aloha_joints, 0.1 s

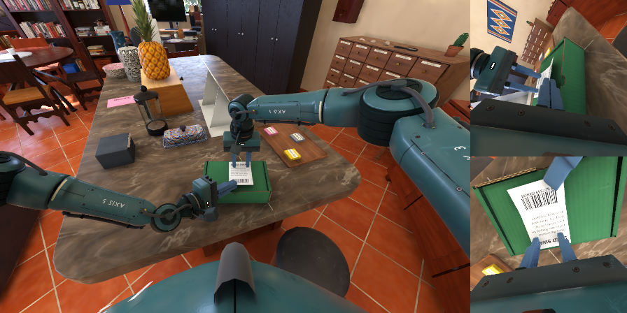R joints 95 7 -112 65 -76 73 55, 539 -20 78, 0 0 -100, -1 100 0, 35. L joints 78 39 -125 117 -49 -42 49, 445 9 78, 64 -74 -22, -32 0 -95, 0. Torso joints 496. Base. Head 0 43. Camera 111 0 509, 73 0 -68, 0 -100 0
[1.368, 0.683, -2.184, 2.035, -0.862, -0.726, 0.847, 0.00, 1.658, 0.114, -1.961, 1.136, -1.325, 1.267, 0.958, 0.32, 0.496, 0.000, 0.000, 0.000, -0.001, 0.752]

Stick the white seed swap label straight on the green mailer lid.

[1.372, 0.684, -2.183, 2.035, -0.863, -0.719, 0.849, 0.01, 1.648, 0.111, -1.965, 1.126, -1.326, 1.265, 0.953, 0.32, 0.495, 0.000, 0.000, 0.000, 0.001, 0.751]
